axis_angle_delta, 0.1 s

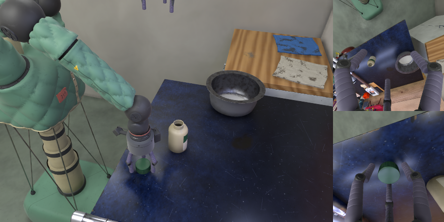R 613 -258 919, 0 0 -100, -29 96 0, 69. L 554 139 1304, 0 0 -100, 0 100 0, 102. Camera 848 -783 1628, -22 74 -64, 96 28 0

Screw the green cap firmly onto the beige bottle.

right position: 0.0 0.0 0.0; rotation: 0.37 0.93 0.03 0.1; gripper: 2.9
left position: 0.0 0.0 0.0; rotation: -0.38 -0.93 0.04 0.1
